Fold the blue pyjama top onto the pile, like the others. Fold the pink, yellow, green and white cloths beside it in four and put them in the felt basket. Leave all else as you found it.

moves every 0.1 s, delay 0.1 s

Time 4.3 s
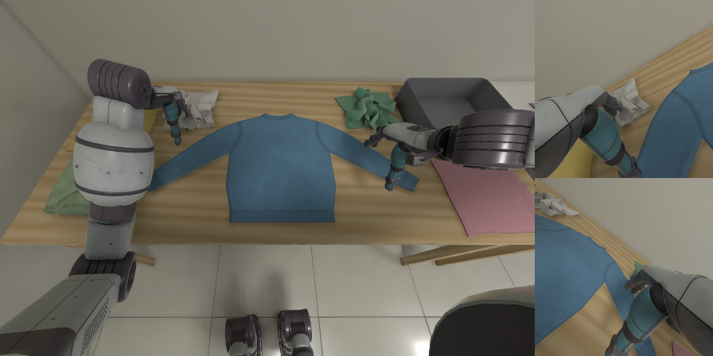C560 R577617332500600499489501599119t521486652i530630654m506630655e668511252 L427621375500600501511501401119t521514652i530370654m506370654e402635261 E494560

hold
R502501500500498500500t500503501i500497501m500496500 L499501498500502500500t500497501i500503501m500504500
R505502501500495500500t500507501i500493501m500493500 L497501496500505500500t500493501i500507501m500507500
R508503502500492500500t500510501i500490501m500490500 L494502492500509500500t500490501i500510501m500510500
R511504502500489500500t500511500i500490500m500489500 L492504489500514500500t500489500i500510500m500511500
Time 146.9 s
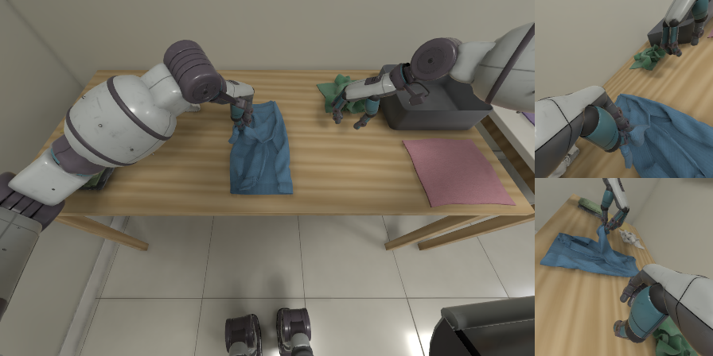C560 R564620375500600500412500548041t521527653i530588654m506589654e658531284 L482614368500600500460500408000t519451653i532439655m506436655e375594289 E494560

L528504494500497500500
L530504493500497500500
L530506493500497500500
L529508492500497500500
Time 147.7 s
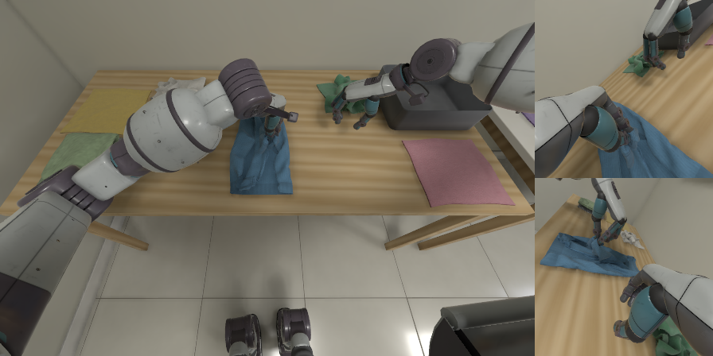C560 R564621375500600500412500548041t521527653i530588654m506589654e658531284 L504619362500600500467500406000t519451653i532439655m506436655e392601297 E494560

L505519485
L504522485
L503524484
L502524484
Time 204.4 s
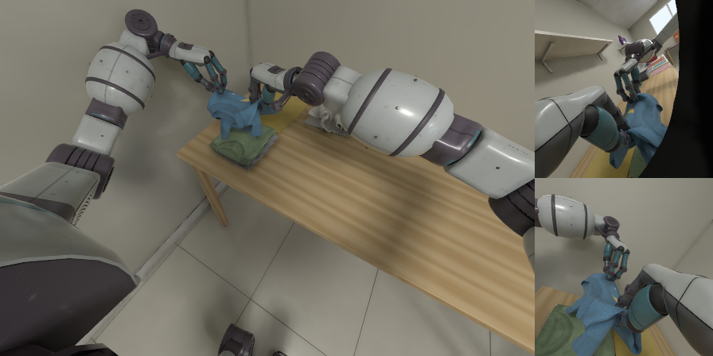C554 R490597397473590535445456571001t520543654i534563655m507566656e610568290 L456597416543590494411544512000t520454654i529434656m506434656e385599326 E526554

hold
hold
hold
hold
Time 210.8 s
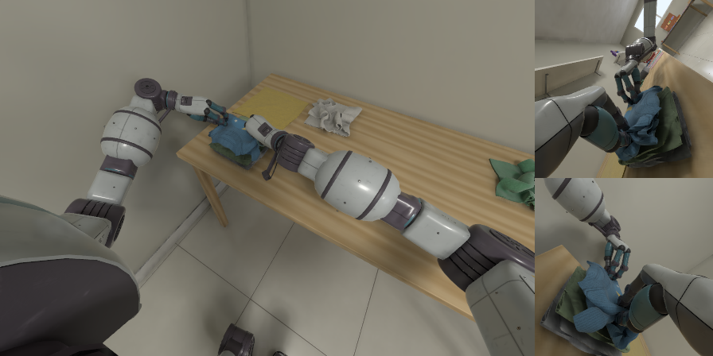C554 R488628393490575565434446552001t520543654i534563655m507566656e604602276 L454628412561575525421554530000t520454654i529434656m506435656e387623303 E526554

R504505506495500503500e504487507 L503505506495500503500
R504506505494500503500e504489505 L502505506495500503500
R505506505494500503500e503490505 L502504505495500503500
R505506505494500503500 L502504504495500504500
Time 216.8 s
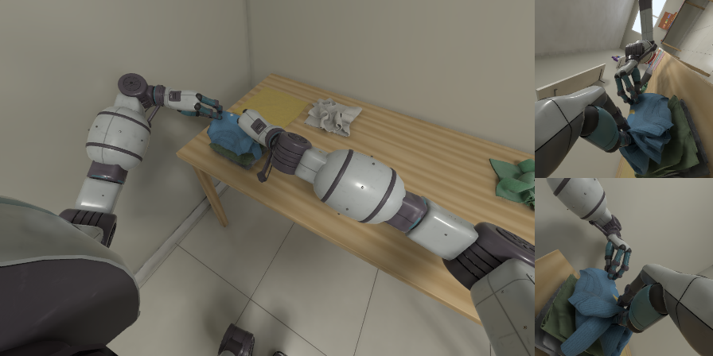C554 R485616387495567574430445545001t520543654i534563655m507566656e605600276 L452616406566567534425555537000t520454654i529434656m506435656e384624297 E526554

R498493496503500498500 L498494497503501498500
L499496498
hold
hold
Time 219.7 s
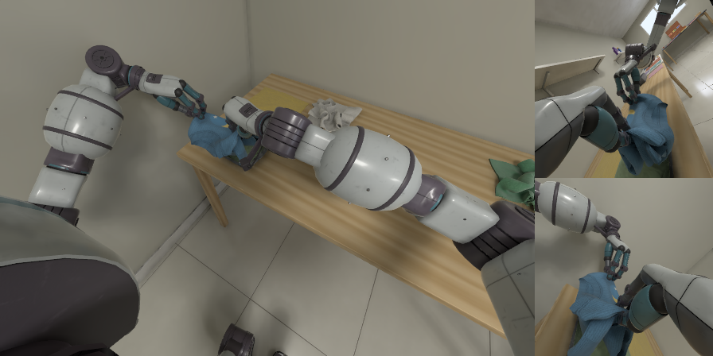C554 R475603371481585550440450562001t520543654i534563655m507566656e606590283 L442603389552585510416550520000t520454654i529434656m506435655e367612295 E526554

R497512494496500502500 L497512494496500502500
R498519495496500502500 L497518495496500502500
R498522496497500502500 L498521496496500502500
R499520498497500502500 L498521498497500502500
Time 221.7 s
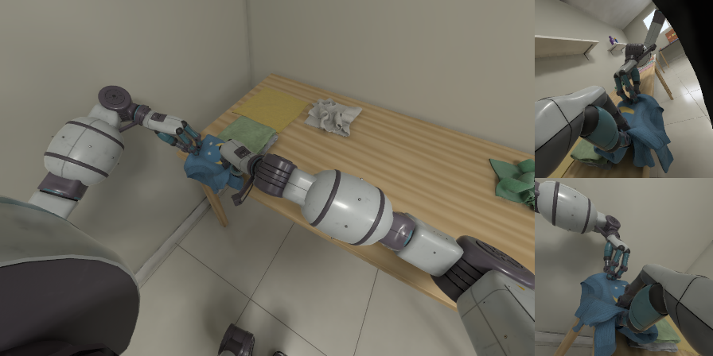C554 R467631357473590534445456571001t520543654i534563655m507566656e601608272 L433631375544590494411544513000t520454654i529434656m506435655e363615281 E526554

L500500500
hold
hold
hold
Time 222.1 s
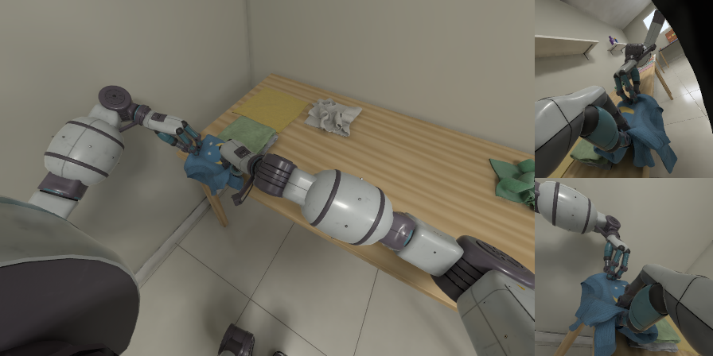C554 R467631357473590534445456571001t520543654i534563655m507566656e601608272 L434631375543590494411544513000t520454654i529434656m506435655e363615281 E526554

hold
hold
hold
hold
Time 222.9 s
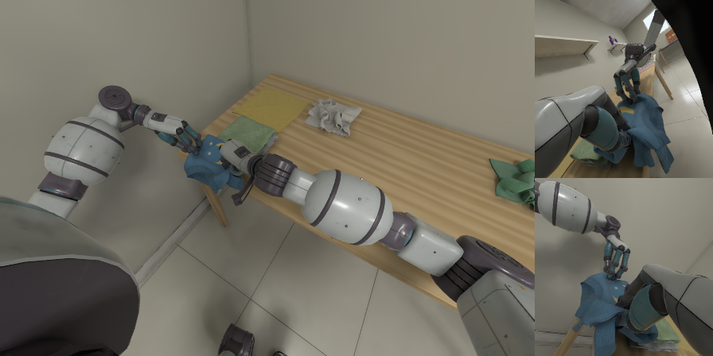C554 R467631357473590534445456571001t520543654i534563655m507566656e601608272 L434631375543590494411544513000t520454654i529434656m506435655e363615281 E526554

hold
hold
hold
hold
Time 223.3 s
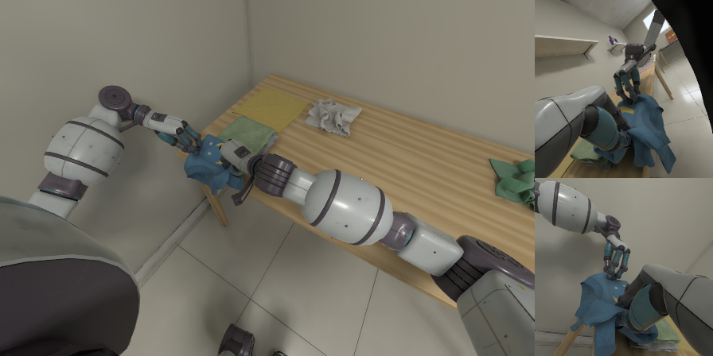C554 R467631357473590534445456571001t520543654i534563655m507566656e601608272 L434631375543590494411544513000t520454654i529434656m506435655e363615281 E526554

hold
hold
hold
hold
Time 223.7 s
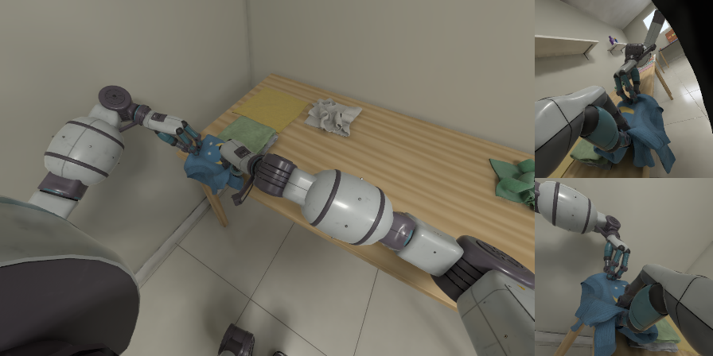C554 R467631357473590534445456571001t520543654i534563655m507566656e601608272 L434631375543590494411544513000t520454654i529434656m506435655e363615281 E526554

hold
hold
hold
hold
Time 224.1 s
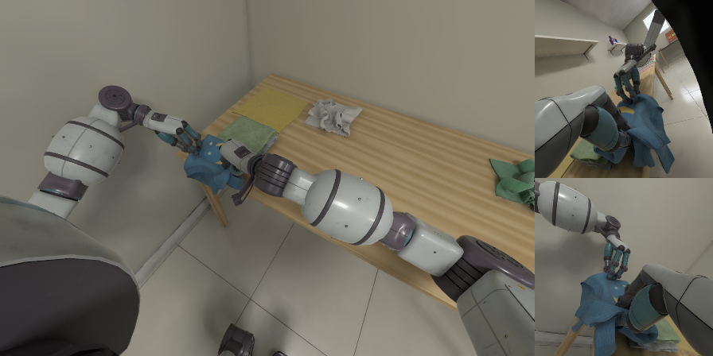C554 R467631357473590534445456571001t520543654i534563655m507566656e601608272 L434631375543590494411544513000t520454654i529434656m506435655e363615281 E526554

hold
hold
R501499501 L501499502
R502497503 L502497504
R504495506 L504495506500499500500
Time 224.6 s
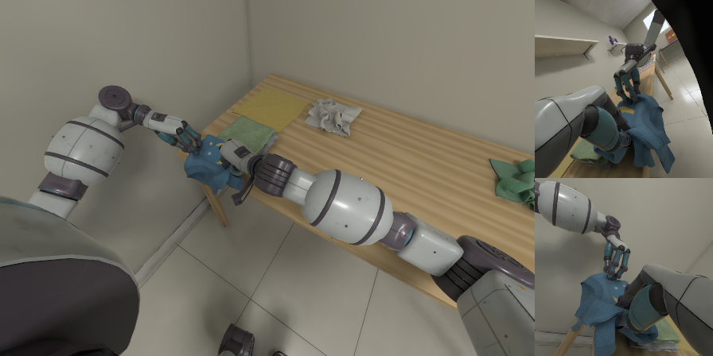C554 R467630357473590534445456571001t520543654i534563655m507566656e601608272 L434630376543590494411544513000t520454654i529434656m506435655e363615282 E526554

R505494508 L505494508
R506495509 L505495509
R506497510 L505496510
R506498510 L506498510
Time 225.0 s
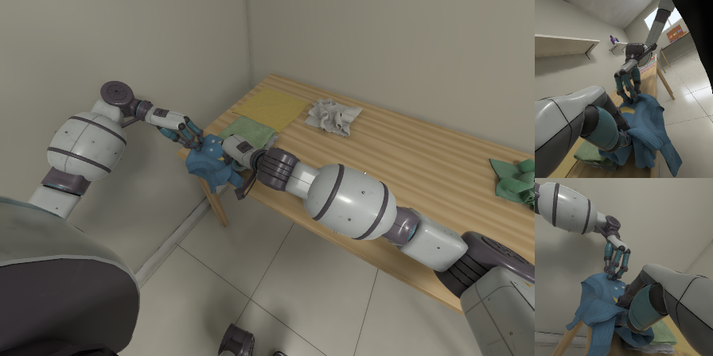C554 R469628360473590534444456571001t520543654i534563655m507566656e602605274 L436628379543590494411544512000t520454654i529434656m506435655e364614285 E526554

R506498510 L506499510
R506499510 L505500509
R506499510 L505499510
R506499510 L506499510
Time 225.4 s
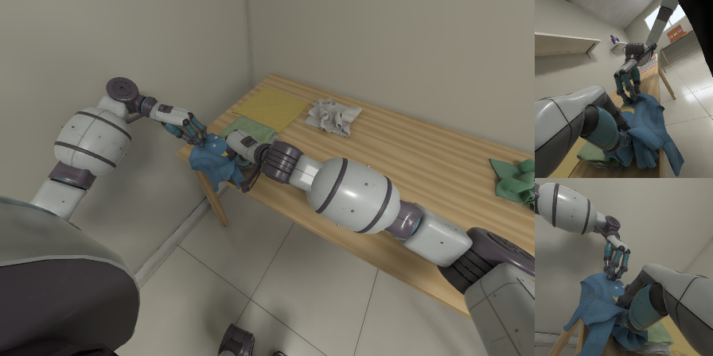C554 R472628364473590534444456571001t520543654i534563655m507566656e603603275 L438628383543590494411544512000t520454654i529434656m506435655e365614289 E526554

R506499510e504492504 L506499510
R506499510 L506500510
R507499510 L506499511
R507500510 L506500510
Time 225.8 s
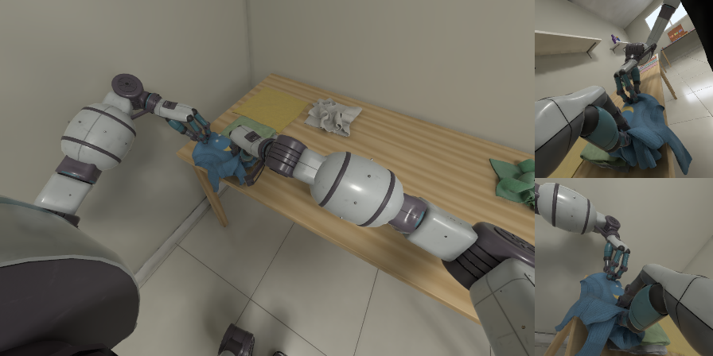C554 R474627368473590534444456571001t520543654i534563655m507566656e605600276 L440627387543590494411544512000t520454654i529434656m506435655e368613294 E526554

R506500511 L506499511
R506500511 L506500511
R506500511 L506500511
R506500509 L505500508
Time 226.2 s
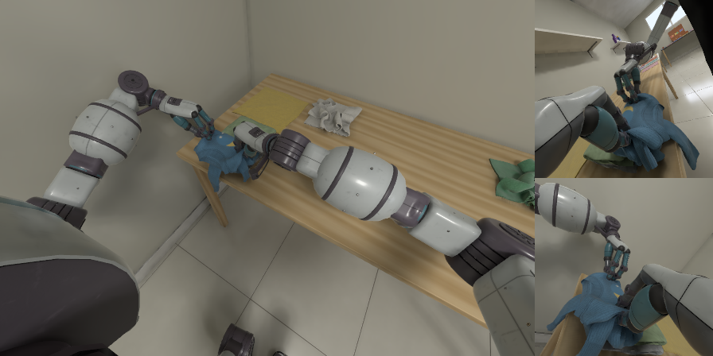C554 R477627373473590534444456571001t520543654i534563655m507566656e605598278 L443627392543590494411544512000t520454654i529434656m506435655e370613298 E526554

R504500506 L504500506
hold
R501501501
hold
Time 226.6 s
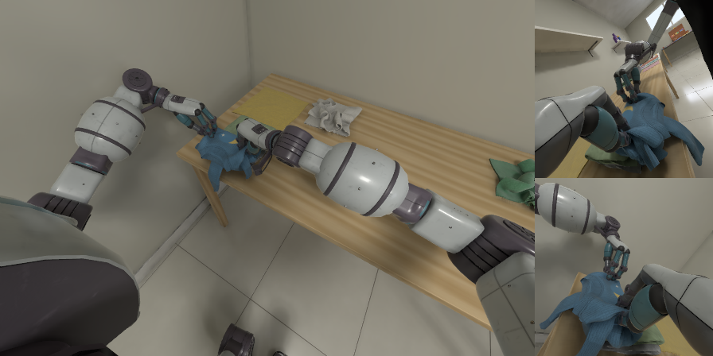C554 R478627375473590534444456571001t520543654i534563655m507566656e606596278 L445627394543590494411544512000t520454654i529434656m506435655e372613301 E526554

L500500501
R500500501
hold
L500500501
hold
L501500501
hold
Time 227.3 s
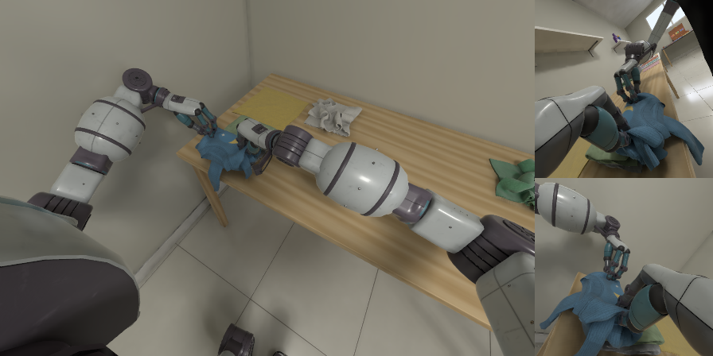C554 R478627376473590534444456571001t520543654i534563655m507566656e606596278 L445627394543590494411544512000t520454654i529434656m506435655e372613301 E526554

L500501501
hold
hold
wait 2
R499495497 L499495498
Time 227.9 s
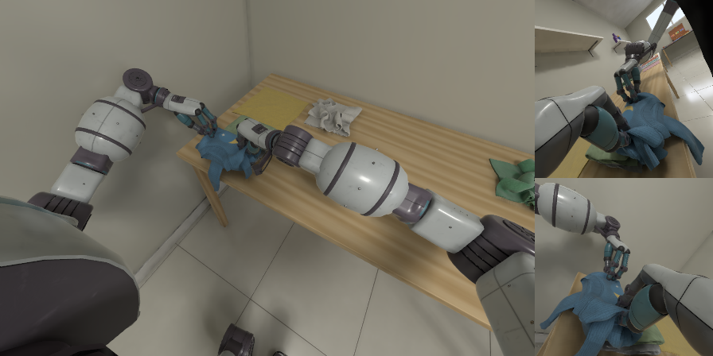C554 R478627376473590534444456571001t520543654i534563655m507566656e606596278 L445627395543590494411544512000t520454654i529434656m506435655e372613301 E526554

R497489494 L497489494
R494482491e502493503 L494481490
R492477487e502491505 L492477487
R490475484 L491475485
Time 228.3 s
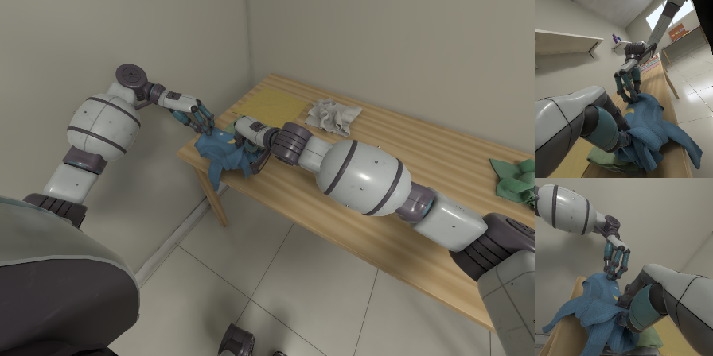C554 R477622373473590534445456571001t520543654i534563655m507566656e606595279 L443622392543590494411544512000t520454654i529434656m506435655e370612299 E526554

R489476483 L490476483
R489474482 L489475482
R489474481 L489475481
R490478483 L490479483
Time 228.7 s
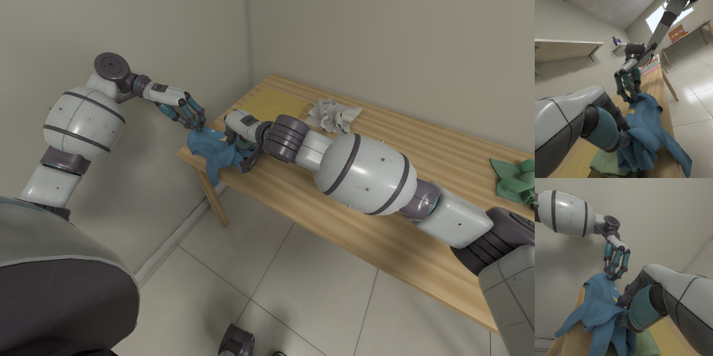C554 R472611365473590534445456571001t520543654i534563655m507566656e606593281 L439611384543590495411544512000t520454654i529434656m506435655e364609295 E526554

R492484486e499493505 L493484485
R499490488 L499490488
R507494488 L507493489
R516496486 L516496486
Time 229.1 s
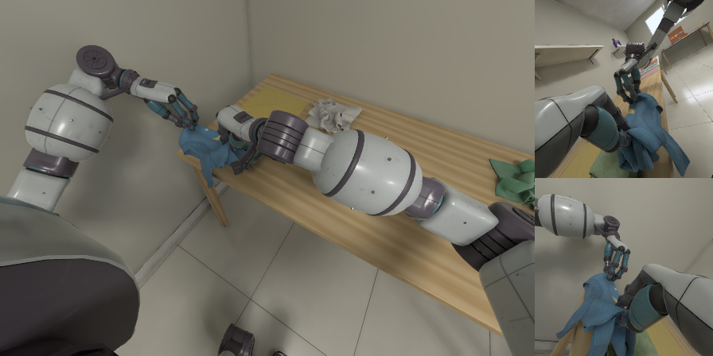C554 R471605359473590535445456571001t520543654i534563655m507566656e606591282 L437605378543590495411544512000t520454654i529434656m506435655e361608291 E526554

R524496483 L524496483e500503495
R529496481500499500500 L529497481
R531497481 L531497481
R531498482e530492474 L531499481
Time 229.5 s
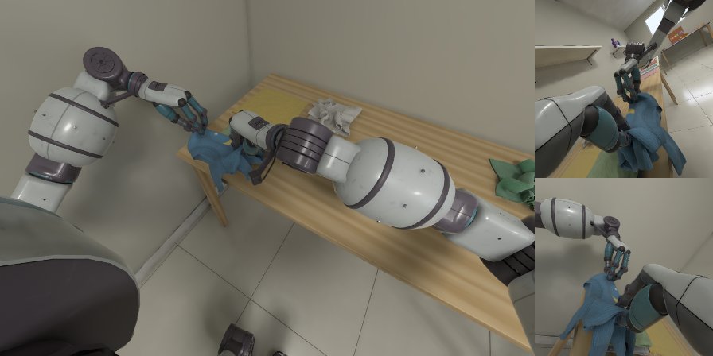C554 R481603352473590535444456570001t520543654i534563655m507566656e615590275 L447603371543590494411543512000t520454654i529434656m506435655e361610289 E526554

R531499483e528491474 L530499483
R528499484e526492475 L528499484
R526500484e523493476 L526500484
R525500485e522492476 L525500485
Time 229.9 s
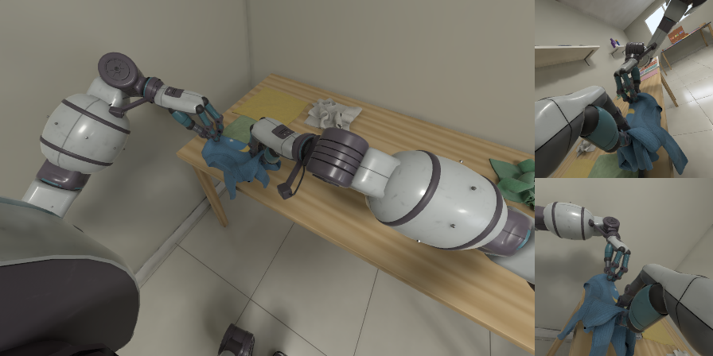C554 R494603345473590535444456570001t520543654i534563655m507566656e626587264 L460603364543590494411544512000t520454654i529434656m506435655e363612287 E526554

R525500485e521491474 L524500485
R525500485e521490473 L525500485
R525501485e520490473 L525500485
R525501485e520490472 L525500485
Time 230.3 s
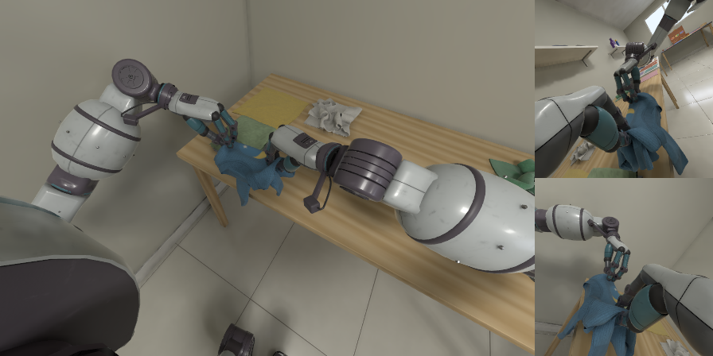C554 R504603338473590535444456570001t520543654i534563655m507566656e636584253 L471603357543590494411544512000t520454654i529434656m506435655e365615287 E526554

R526500485e519489471 L524500485
R525500485e518488471 L524500485
R525500485e517487470 L525501485
R525500485e517486469 L525500485
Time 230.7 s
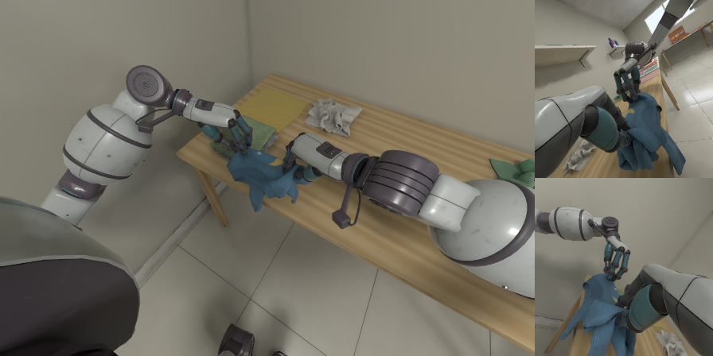C554 R515603332473590535444456570001t520543654i534563655m507566656e644580240 L481603351543590494411544512000t520454654i529434656m506435655e368617288 E526554

R526501485e516485468 L525501486
R526502485e515484468 L525501486
R526501486e514484467 L525501486
R526501486e512483467 L525500486
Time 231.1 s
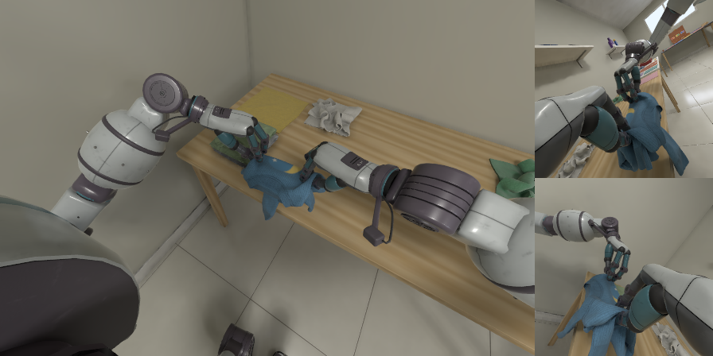C554 R526603326473590534444456570001t520543654i534563655m507566656e650574226 L492604345543590494411544512000t520454654i529434656m506435655e372619290 E526554

R526500486e511482467 L526500485
R526501486e510481467 L526502485
R526502486e509481467 L525502486
R526501486e508481467 L525501487
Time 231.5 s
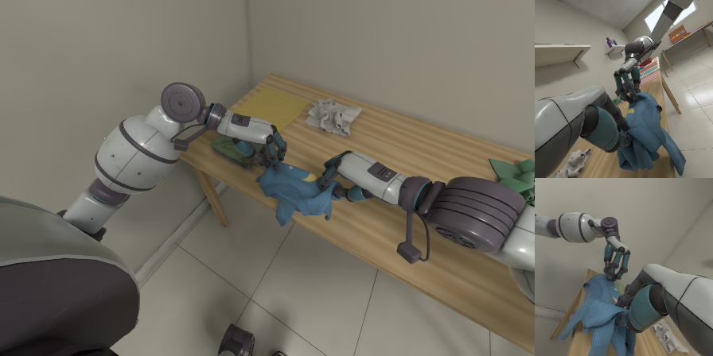C554 R537604320473590534444456570001t520543654i534563655m507566656e655567212 L504604339543590494411544512000t520454654i529434656m506435655e377622293 E526554

R526502486e506481468 L526502487
R527502486e505480467 L526502486
R526502488e504481469 L525502487501500500500
R521502490e502485476 L520502490
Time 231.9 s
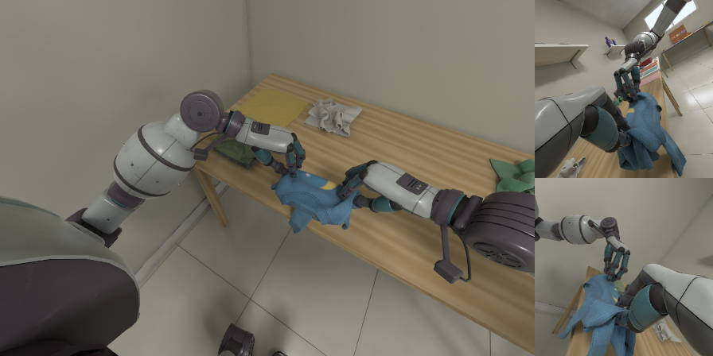C554 R549605314473590534444456570001t520543654i534563655m507566656e658559198 L515605333543590494411544512000t520454654i529434656m506435655e384626295 E526554

R515501493e501488484 L515501493
R508501496e501493491 L507500496
Re501498496
hold
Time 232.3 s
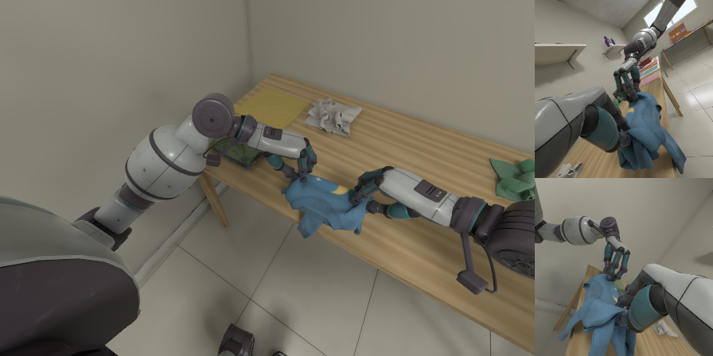C554 R554605311472590534444456570001t520543654i534563655m507566656e659554190 L520605330543590495411544512000t520454654i529434656m506435655e389628297 E526554

L500500500
hold
hold
hold
L500499499
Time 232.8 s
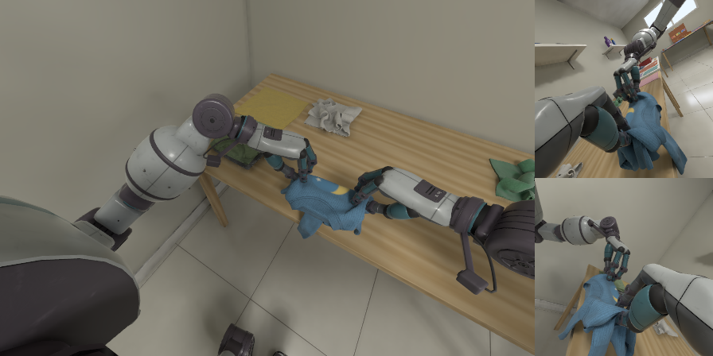C554 R554605311473590534444456570001t520543654i534563655m507566656e659554190 L520606330543590495411544512000t520454654i529434656m506435655e389628297 E526554

hold
hold
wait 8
B500499500
B500495500
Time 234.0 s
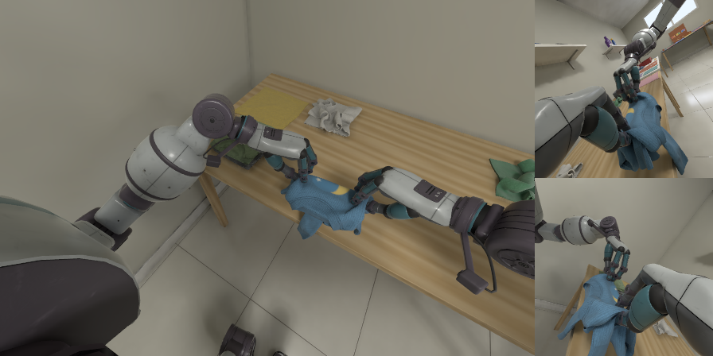C554 R554605311473590534444456570001t520543654i534563655m507566656e659554190 L520605330543590495411544512000t520454654i529434656m506435655e389628297 E526554

L500500500 B500489500
B500482500
B500476500
B500471500
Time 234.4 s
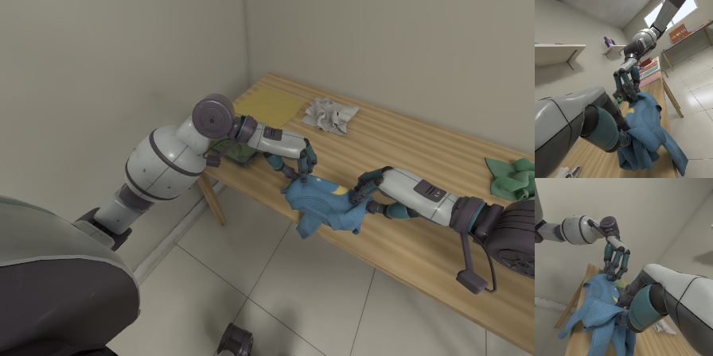C554 R554605311473590534444457570001t520543654i534563655m507566656e658554190 L520605330544590494411544512000t520454654i529434656m506435655e388628297 E526554

B500468500
B500466500
B500466500
B500467500
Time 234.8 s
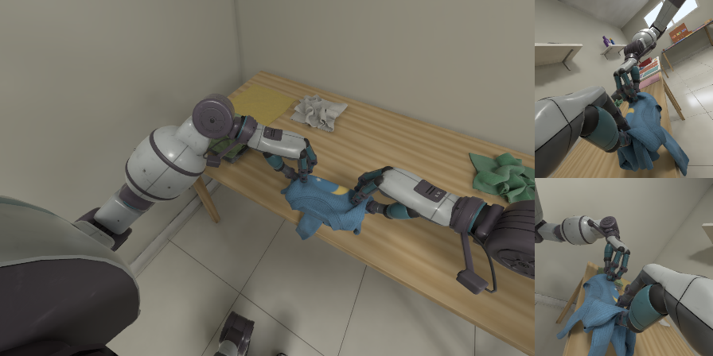C554 R554605311473590534444456570001t520543654i534563655m507566656e657554191 L520605330543590495411544512000t520454654i529434656m506435655e387628298 E526554

B500469500
B500473501
B500479501
B500486500
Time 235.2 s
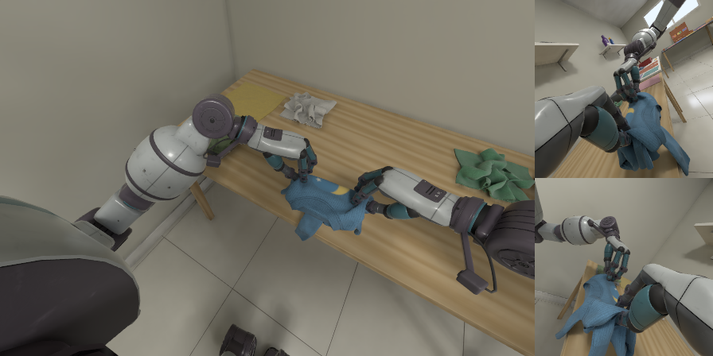C554 R554605311472590534444456570001t520543654i534563655m507566656e657554191 L520605330543590495411544512000t520454654i529434656m506435655e388628298 E526554

B500492500
hold
hold
hold
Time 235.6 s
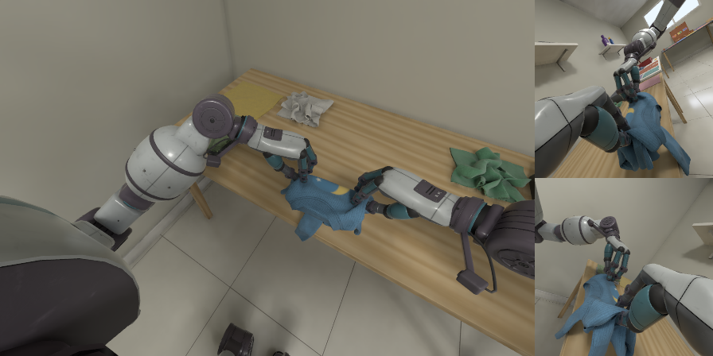C554 R554605311472590534444456570001t520543654i534563655m507566656e659554190 L520605330543590495411544512000t520454654i529434656m506435655e389628297 E526554

hold
hold
hold
hold
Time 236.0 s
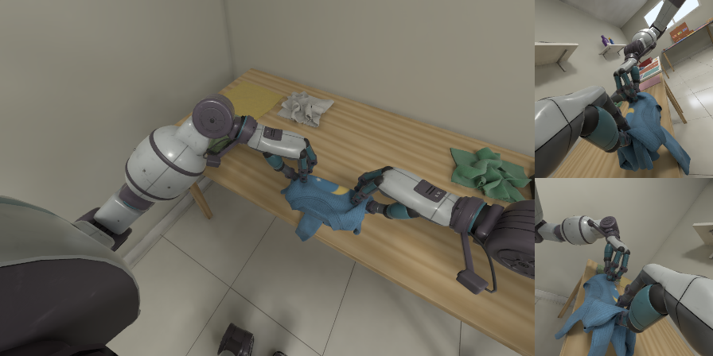C554 R554605311473590534444456570001t520543654i534563655m507566656e659554190 L520605330543590495411544512000t520454654i529434656m506435655e389628297 E526554

hold
E497500
E480502
E451505
E420508
E401509
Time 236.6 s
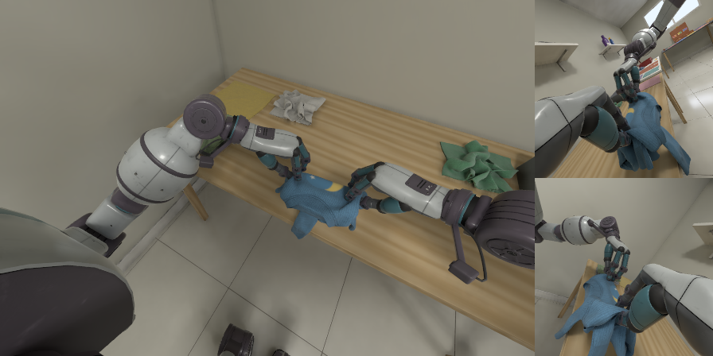C555 R548605315470590532439456566001t520543654i534563655m507566656e661554202 L513605331544590498410544506000t520454654i529434656m506435655e385628289 E522555

E402509
E426507
hold
hold
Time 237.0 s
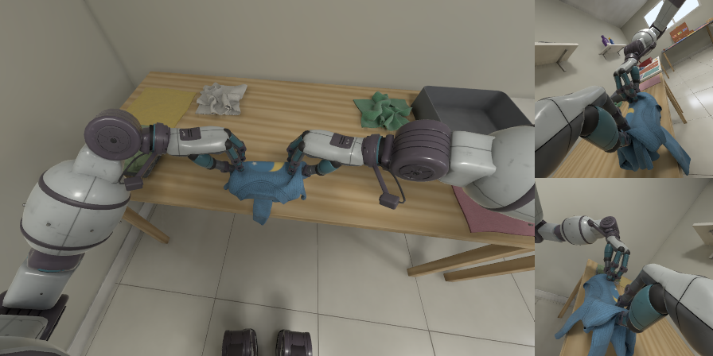C557 R513605328460590518418456538001t520543654i534563655m507566656e662553267 L475605330541590515415544471000t520454654i529434656m506435655e373627241 E499557

hold
hold
hold
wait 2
R500503503 L500503503
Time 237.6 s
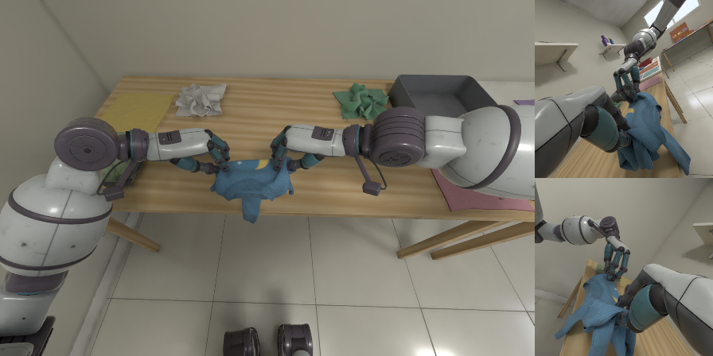C557 R507605329459590515416456532001t520543654i534563655m507566656e659553278 L469605328540590517417544466000t520454654i529434656m506435655e373627233 E495557

R500506507 L500506507
R500511511 L499510511
R500514513 L499513513
R500515511 L499515512
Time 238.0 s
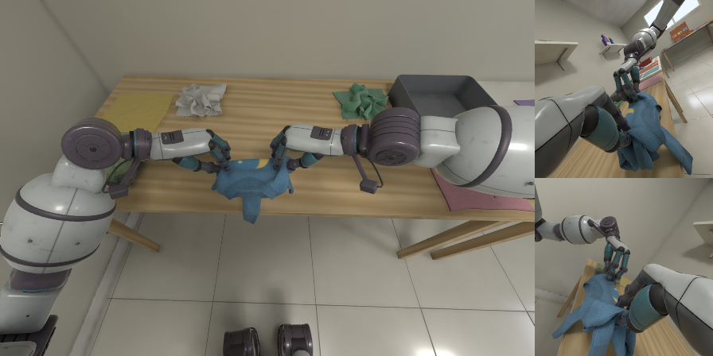C557 R507607332459590515416456532001t520543654i534563655m507566656e658554279 L469607331540590517417544466000t520454654i529434656m506435655e373628234 E495557

R501515509 L499516510
R501517506501501500500 L500516507
R501518504 L500517504
R500518502 L500518502
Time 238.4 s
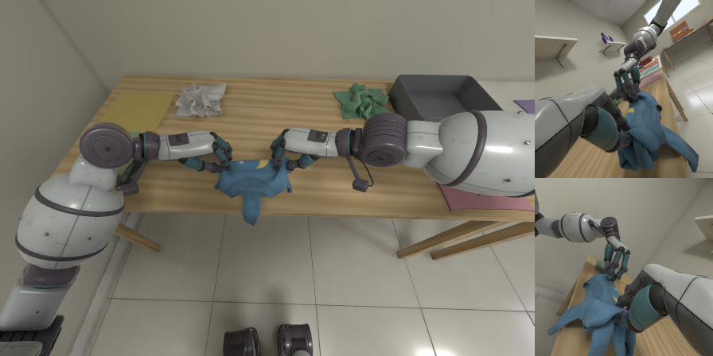C557 R508614336459590516416456533001t520543654i534563655m507566656e657557281 L469614335540590517417544466000t520454654i529434656m506435655e375629234 E495557

R500519502 L499520502
R500520501 L499520501
R500519500 L500519500e506506491
R500517498 L500517498
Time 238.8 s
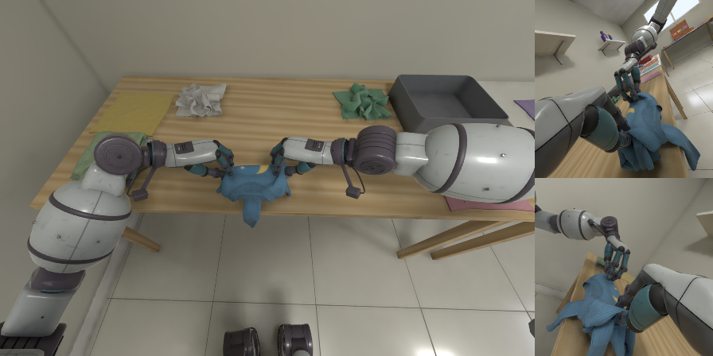C557 R507622337459590516416456533001t520543654i534563655m507566656e656561281 L469622336540590517417544466000t520454654i529434656m506435655e377631230 E495557

R501516496 L500515496
R501514491 L500514491
R500513486 L500514486
R500513483 L500512483
